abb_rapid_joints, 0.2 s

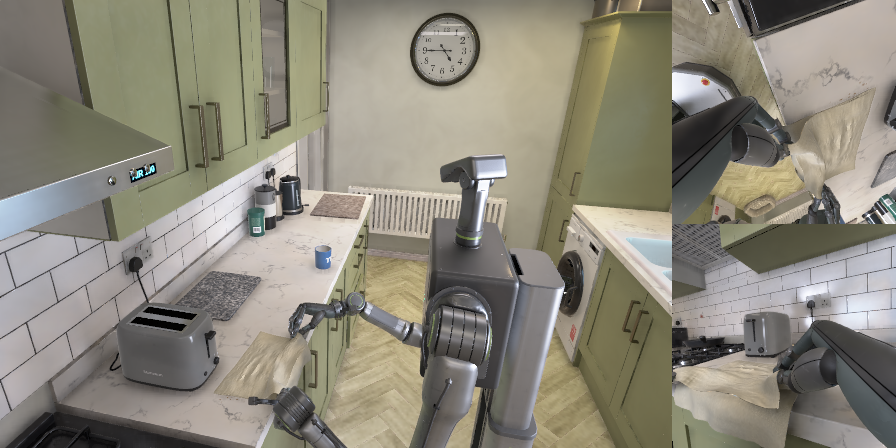R joints -4 4 118 61 -46 -10, 551 -119 954, 37 76 -53, 82 0 57, 0, tips 16 53 148, 26 61 150, 2 59 149, -15 57 145, -33 59 130. L joints 5 12 126 52 -98 133, 506 134 946, 34 -93 -14, -4 -16 99, 0, tips 16 -58 146, 26 -63 150, 3 -56 148, -15 -57 145, -33 -60 130. Torso joints 795. Camera 172 999 1828, 20 -91 -37, -97 -22 2
T_ROB_R: MoveAbsJ [-3.8,4.4,118.3,60.8,-45.6,-10.1], vmax, fine, tool0;
T_ROB_R: g_MoveTo 0.0;
T_ROB_R: Set_thumb [16.2,52.8,147.5];
T_ROB_R: Set_index [26.0,61.0,149.9];
T_ROB_R: Set_middle [2.0,58.9,148.6];
T_ROB_R: Set_ring [-15.1,56.9,144.8];
T_ROB_R: Set_little [-33.2,59.3,129.5];
T_ROB_L: MoveAbsJ [5.3,12.0,126.0,51.9,-98.0,133.4], vmax, fine, tool0;
T_ROB_L: g_MoveTo 0.0;
T_ROB_L: Set_thumb [15.7,-58.1,146.1];
T_ROB_L: Set_index [26.5,-62.6,149.8];
T_ROB_L: Set_middle [3.1,-56.2,148.2];
T_ROB_L: Set_ring [-15.3,-57.0,144.6];
T_ROB_L: Set_little [-33.2,-60.1,130.2];
Set_torso [795.4];

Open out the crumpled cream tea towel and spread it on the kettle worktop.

T_ROB_R: MoveAbsJ [-4.3,4.3,118.3,61.3,-45.5,-10.7], vmax, fine, tool0;
T_ROB_R: Set_thumb [25.1,99.3,118.4];
T_ROB_R: Set_index [21.7,30.6,134.7];
T_ROB_R: Set_middle [5.5,46.5,141.6];
T_ROB_L: MoveAbsJ [4.7,11.9,125.9,51.6,-97.7,132.8], vmax, fine, tool0;
T_ROB_L: Set_thumb [24.3,-99.6,119.7];
T_ROB_L: Set_index [22.4,-35.1,135.6];
T_ROB_L: Set_middle [6.2,-44.8,141.7];
T_ROB_L: Set_ring [-15.3,-57.8,144.6];
T_ROB_L: Set_little [-33.2,-60.0,130.3];
